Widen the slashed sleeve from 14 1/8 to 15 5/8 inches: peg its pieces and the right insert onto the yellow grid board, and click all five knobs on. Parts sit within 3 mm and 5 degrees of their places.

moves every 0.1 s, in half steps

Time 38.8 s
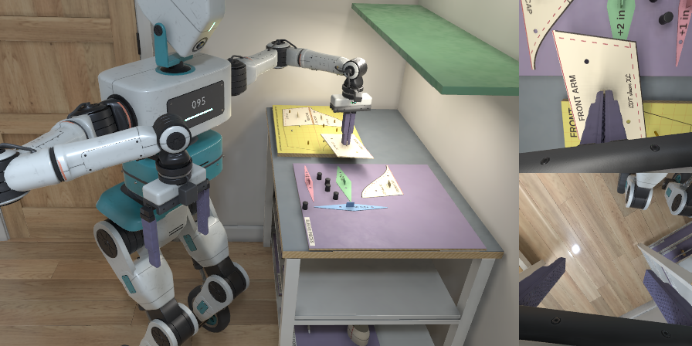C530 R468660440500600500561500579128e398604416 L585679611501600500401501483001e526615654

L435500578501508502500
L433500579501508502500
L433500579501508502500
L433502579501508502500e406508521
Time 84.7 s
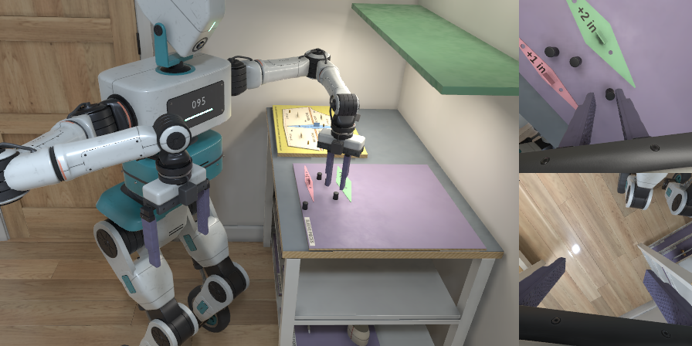C530 R468660440500600500561500579128e398603416 L570686549500600500590500456033e557613623

hold
L502508496
L507522489
L506532487
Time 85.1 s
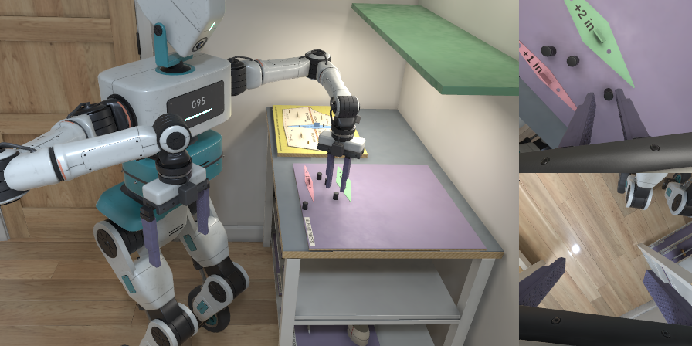C530 R468660440500600500561500579128e398603416 L571689548500600500590500456033e557614622

L503532493
L502524499
L501516502
hold
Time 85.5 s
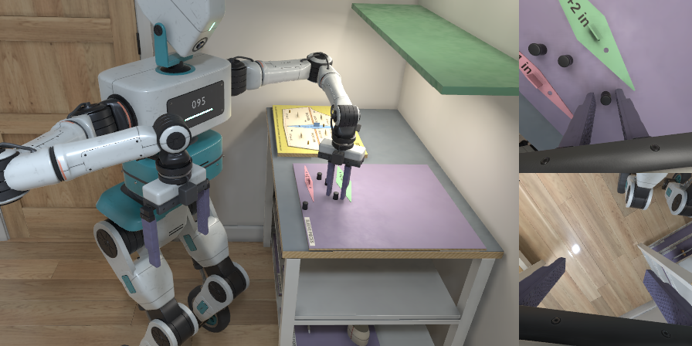C530 R468660440500600500561500579128e398603416 L571694547500600500590500456033e558615620

L500502500
L500500500500500500467
hold
hold
hold
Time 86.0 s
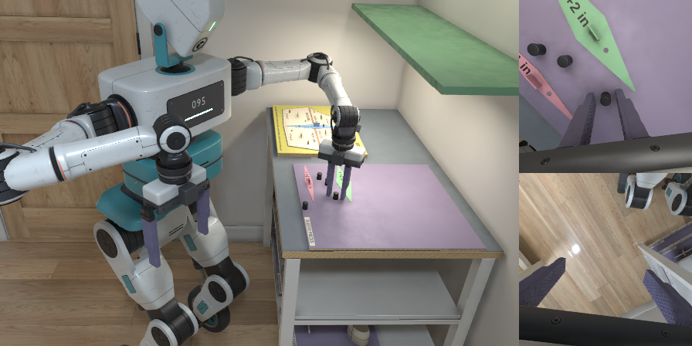C530 R468660440500600500561500579128e398603416 L571695547500600500590500456033e558615620

hold
hold
L500496500
L500478500
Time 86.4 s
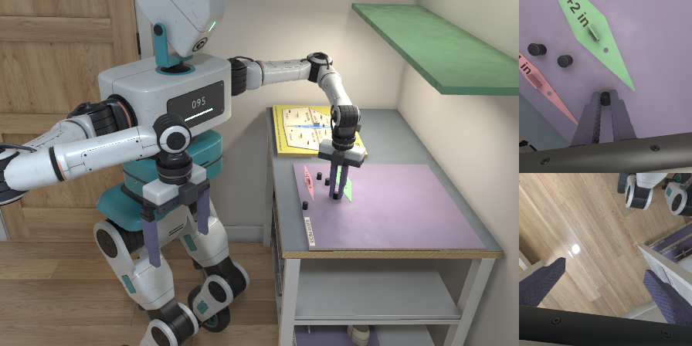C530 R468660440500600500561500579128e398603416 L571694547500600500590500456015e558615620

L500460500
L500454500
L500462500
L500478500
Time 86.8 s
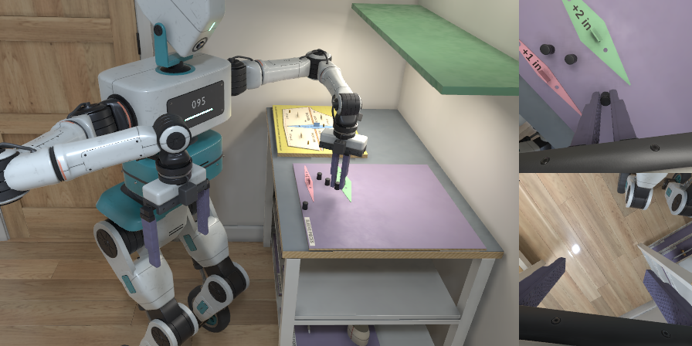C530 R468660440500600500561500579128e398603416 L572685547500600500590500456015e558613621

hold
L500500500
hold
L499498503
L502488520
